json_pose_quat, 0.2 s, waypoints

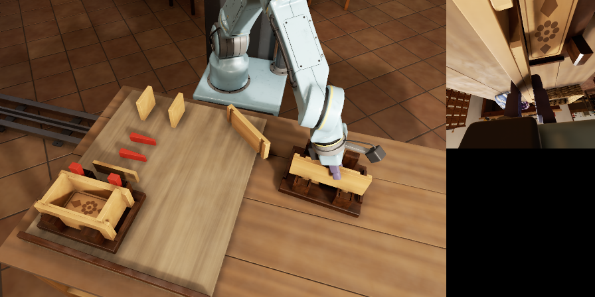R 540 374 108, 6 42 -91, -99 13 -1, 15. Camera 987 227 689, -60 -16 -78, -26 97 0
{"arm": {"position": [0.540, 0.374, 0.108], "rotation": [0.166, -0.645, 0.732, 0.141], "gripper": 0.015}}

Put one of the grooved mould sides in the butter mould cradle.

{"arm": {"position": [0.540, 0.374, 0.092], "rotation": [0.165, -0.645, 0.732, 0.141], "gripper": 0.000}}
